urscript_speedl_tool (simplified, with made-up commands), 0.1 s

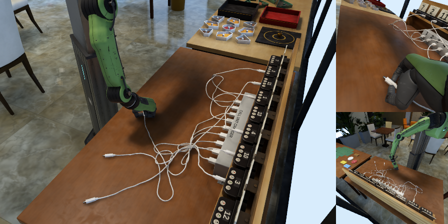R -93 740 836, -9 97 22, 93 1 36, 3, tips 18 33 106, 18 58 108, 6 44 74, -10 40 66. Base. Camera 1536, 0 65 76, 100 -1 0

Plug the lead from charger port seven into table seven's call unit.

speedl(in_tool([0.000, 0.000, 0.000, 0.00, 0.00, 0.00]), a=5)
rq_move(255)
set_thumb([0.009, 0.083, -0.038])
set_index([0.011, -0.068, -0.038])
set_middle([0.000, -0.001, -0.021])
set_ring([0.000, 0.000, -0.015])
set_base([0.000, 0.000, 0.00])
